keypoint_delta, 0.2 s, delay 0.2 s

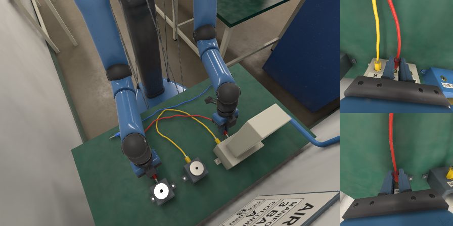R -91 714 99, 14 97 -22, 86 0 52, 17. L 214 714 280, 13 97 -22, 86 0 51, 17. Base. Camera 767, -3 89 46, 100 3 0

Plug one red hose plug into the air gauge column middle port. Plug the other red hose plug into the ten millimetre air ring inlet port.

R504499494514500507486501490 L505499494486501492514501509 B500500500
